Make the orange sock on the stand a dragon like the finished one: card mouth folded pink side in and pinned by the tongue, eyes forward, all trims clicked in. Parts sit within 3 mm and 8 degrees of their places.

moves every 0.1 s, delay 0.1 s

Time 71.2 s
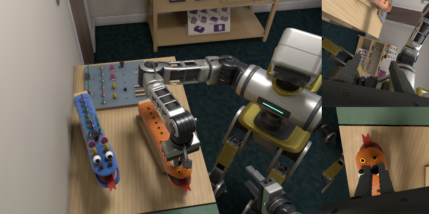C549 R513730381500600501408501462014e489689448 L569728370463531588489405528056e661717324

hold
hold
hold
R501509501
R502517501500499500500
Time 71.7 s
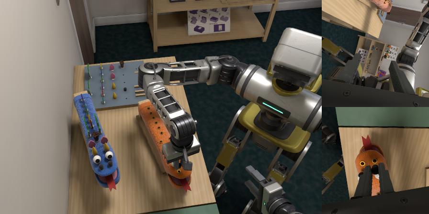C549 R514731381500600500408500462014e489690447 L569728370463531588489405528056e661717324

R501518501
R500516500
R500517500
R500518500
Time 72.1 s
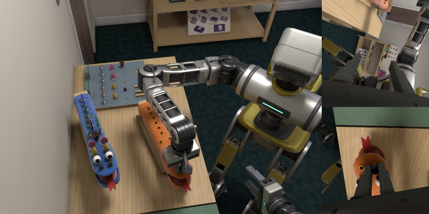C549 R514739381500600500408500461014e488693448 L569728370463531588489405528056e661717324

R500514500
R500513500
R500506500
R500500500
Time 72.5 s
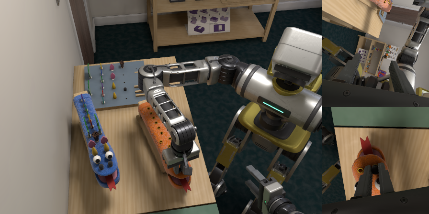C549 R514740381500600499408499461014e488694448 L569728371463531588489405528056e661717324

R500498500
hold
hold
hold
R500499500500500500510
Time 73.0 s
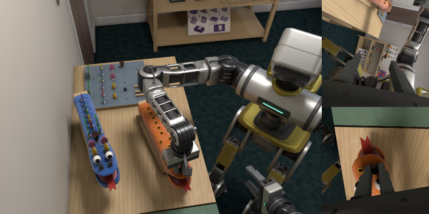C549 R514740381500600500408500461014e488694448 L569728370463531588489405528056e661717324

R500500500500500500508
hold
R500497500
R500486500
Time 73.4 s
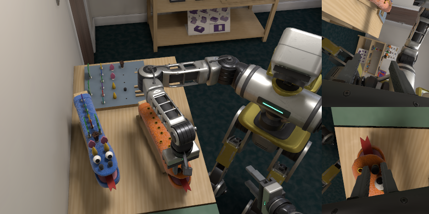C549 R514740381500600500408500461022e488694448 L569728370463531588489405528056e661717324

R499475503
R493473516500501500500
R485477531
R480487542500502500500
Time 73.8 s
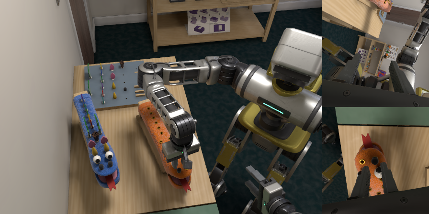C549 R513731384500600500408500462022e488691450 L569728370463530588489405528056e661717324

R478496547
R477501549501502500500e499503553
R477502549501503500500
R477502549501503500500
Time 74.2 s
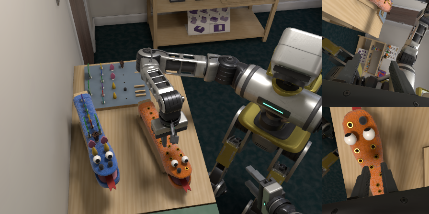C549 R503728404500600500407500464022e487691472 L569728370463530588489405528056e661717324

R477502549501503500500
R477502548500503500500
R477503548500502500500
R477504548501502500500
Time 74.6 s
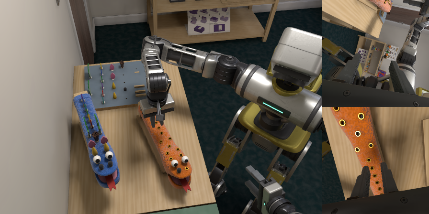C549 R494729425500600500405500468022e492695495 L569728370463530588489405528056e661717324

R477506548501503500500
R477509548500503500500
R478512547500503500500
R478516546501503500500e527507530
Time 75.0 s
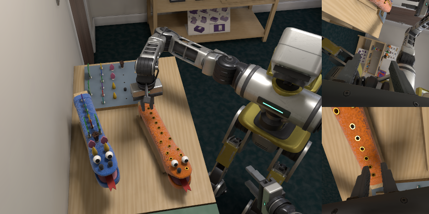C549 R484731447500600500404500472022e503698513 L569728370463530588489405528056e661717324

R478519545501503500500e526508525 Le500501500
R478519545500503500500e525506522
R479519545500503500500e524504519
R479520546501503500500e521504515
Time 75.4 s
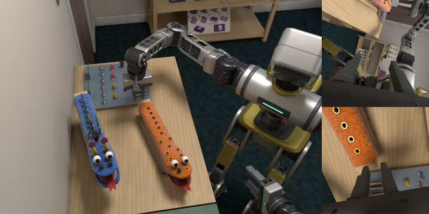C549 R474739467500600500403500476022e515701525 L569727370463531588489405528056e661717324

R478519545500502501500
R478519544500502501500
R479519545500502500500
R479519544500502500500
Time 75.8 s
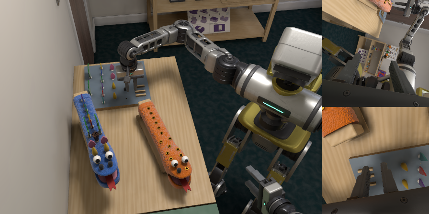C549 R465748488500600500402500480022e523702530 L569728370463531588489405528056e661717324

R480518542501502501500e504504502
R483515534501502501500
R488511525
R493505513
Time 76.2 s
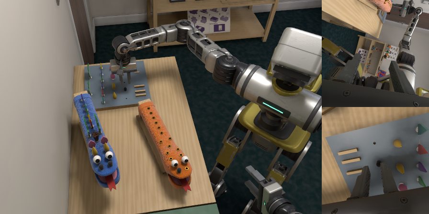C549 R457756506500600500401500483022e525702531 L569728370463531588489405528056e661717324

R498501504
hold
hold
hold
R500516499499501500503
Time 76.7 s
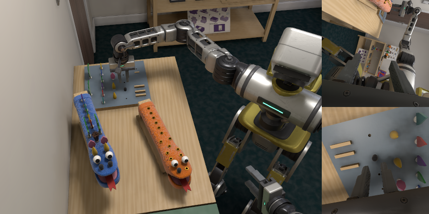C549 R456757509500600501401500483022e524702531 L569728370463531588489405528056e661717324

R501531499
R501534499
R500527499
R500515500
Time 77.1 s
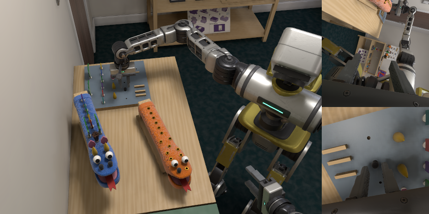C549 R456767509500600500401500484025e524702531 L569728370463531588489405528056e661717324

R500505501
hold
hold
R501500500500500500475
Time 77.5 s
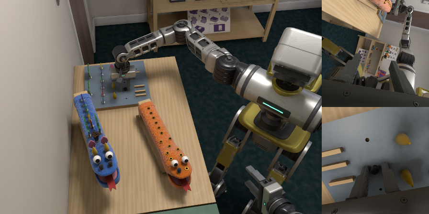C549 R456771509500600500401500484025e523702531 L569728370463531588489405528056e661717324

hold
R500500500
hold
R500499500e500503500
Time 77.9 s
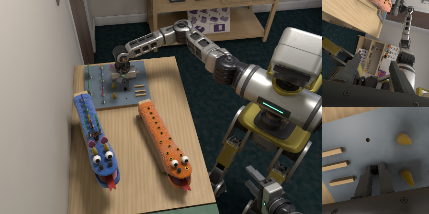C549 R456771509500600500401500484014e524702531 L569728370463531588489405528056e661717324

R500492500e502503501
R501483498e504501502
R505474490e503498502
R510468480500499500500e503497502
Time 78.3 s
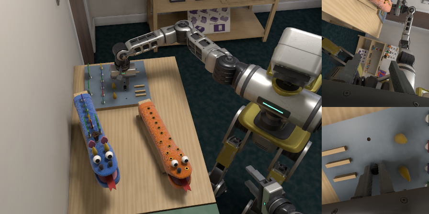C549 R456766508500600500401500484014e524703531 L569727370463531588489405528056e661717324

R516465471500498500500e503498502
R519465466500498500500e500499500
R520466465500498499500e496499498
R519467464500498499500e491497495
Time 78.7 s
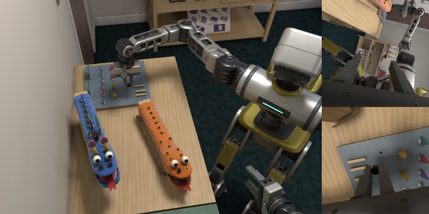C549 R463751495499600500402499482014e526702532 L569727370463531588489405528056e661717324

R520469462500497499500e489498494
R521471461500497500500e486492493
R522477459500498500500
R524483456500498499500
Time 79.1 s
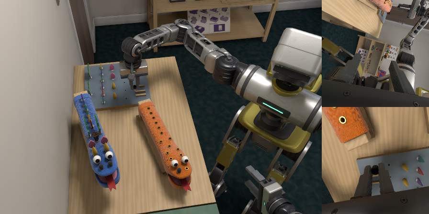C549 R472737478499600500402499478014e521700529 L569728370463531588489405528056e661717324

R524489454500497499500
R524493453499497500500
R525495453499497500500
R526496454500497500500
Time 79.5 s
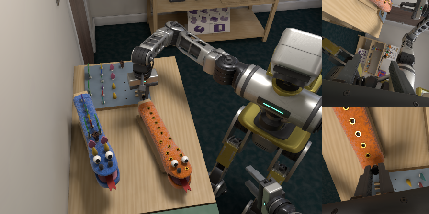C549 R482733458499600500403499474014e512699522 L569728370463531588489405528056e661717324

R525496454500497499500
R525496453499497499500
R525496453499498500500e474496459
R525496453500498500500e476493454
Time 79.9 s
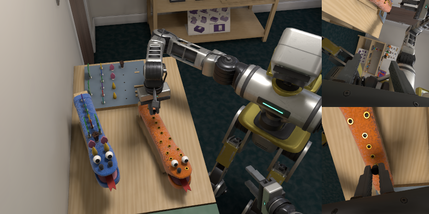C549 R493731437500600500405500470014e499698508 L569728370463531588489405528056e661717324

R525496453500497500500e478493451
R525496453e482494449
R525497453499498500500e487493447
R525496453499497500500e492492445
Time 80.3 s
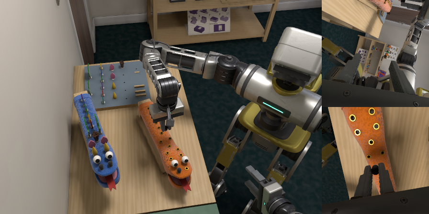C549 R504729416500600500406500467014e489695486 L569728370463531588488405528056e661717324

R525496453e496492446
R525496454500498500500
R524497455500498500500
R523500457499498500500
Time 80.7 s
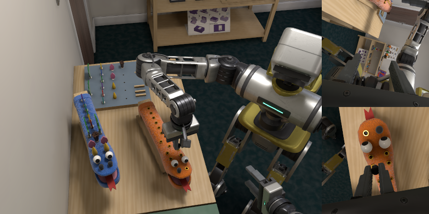C549 R515728395500600501407500463014e486691462 L569728370463531588489405528056e661717324

R516508469
R509514483499499500500
R503510494
R501504499
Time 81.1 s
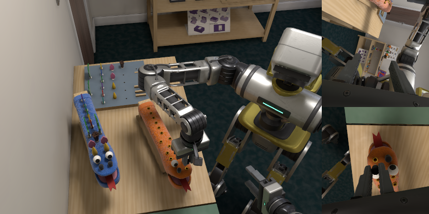C549 R521731384500600500408500461014e489691447 L569728370463531588489405528056e661717324

hold
hold
R499508500
R500517500501501499500
